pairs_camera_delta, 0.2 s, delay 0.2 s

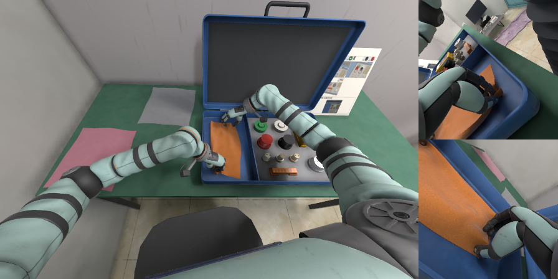R 99 -72 669, -14 53 84, -99 -8 -12, 28, tips 13 19 104, 17 60 105, 4 60 105. L 23 114 545, -3 53 85, -100 -2 -2, 0, tips 16 -36 102, 19 -49 105, 4 -43 106. Base. Head -12 49. Camera 1324, 3 -53 -85

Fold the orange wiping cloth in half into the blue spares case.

R: position x=-6 y=-1 z=+1 rotation rx=+0.0 ry=-0.1 rz=+0.0 grip=+1 thumb thumb_x=+0 thumb_y=-1 thumb_z=+0 index index_x=+0 index_y=+0 index_z=+0 middle middle_x=+0 middle_y=+0 middle_z=+0 | L: position x=+0 y=+0 z=+0 thumb thumb_x=+0 thumb_y=-22 thumb_z=-12 index index_x=-2 index_y=+16 index_z=-7 middle middle_x=+0 middle_y=+12 middle_z=-7 | base forward=+0 left=+0 turn_left=+0.0
